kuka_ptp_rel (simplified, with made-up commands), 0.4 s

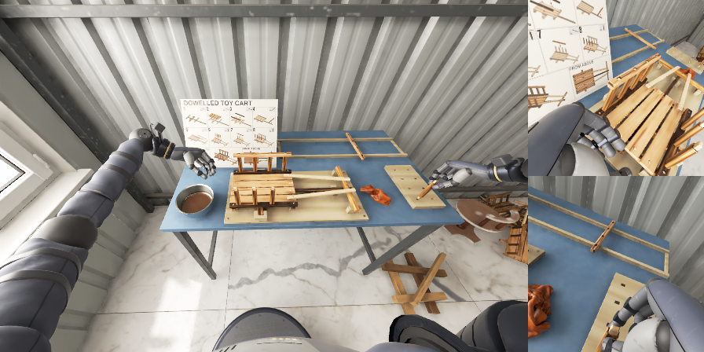R joints 73 85 -90 54 138 -54 -37, 470 -663 111, 3 34 -94, 99 -10 0, 0, tips 15 37 124, 16 57 125, 7 44 68, -10 40 60, -21 40 54. L joints 59 30 -45 57 105 -85 -4, 588 137 139, -61 -52 -60, -73 66 17, 20, tips 15 -29 124, 21 -64 126, 4 -64 125, -12 -65 122, -28 -67 110. Torso joints 675. Base. Camera 130 -9 587, 68 -8 -73, -11 -99 0

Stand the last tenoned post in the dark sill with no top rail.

R: PTP_REL {A1 6.61, A2 0.15, A3 4.59, A4 9.17, A5 -14.37, A6 -1.80, A7 15.62}
R: SET_middle({middle_x 0.1, middle_y 0.2, middle_z -4.4})
R: SET_ring({ring_x 0.2, ring_y 1.7, ring_z -2.9})
R: SET_little({little_x -0.5, little_y 1.4, little_z -3.0})
L: PTP_REL {A1 -0.03, A2 0.06, A3 0.02, A4 0.13, A5 0.01, A6 0.02, A7 0.05}
L: GRIP(20.1)
